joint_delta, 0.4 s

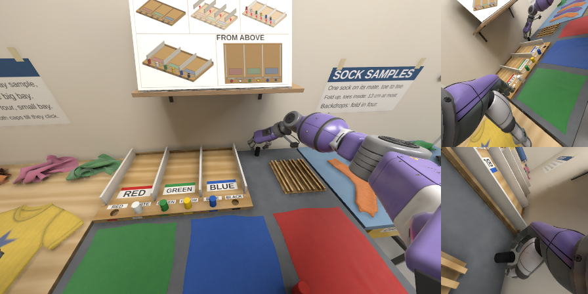R joints 87 63 -62 55 113 -48 -92, 613 -491 55, 38 -25 -89, 54 84 0, 38, tips 15 20 124, 24 73 125, 6 73 125, -10 40 66. L joints 57 99 -26 123 114 -53 -27, 400 300 203, 0 0 -100, -64 77 0, 96, tips 15 12 123, 21 -106 124, 4 -106 125, -13 -107 122. Torso joints 397. Base. Head -28 36. Camera 175 -41 493, 71 -38 -59, -47 -88 0

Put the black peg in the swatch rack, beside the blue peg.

R487491506487506506485501t500500500m500500500r500500500
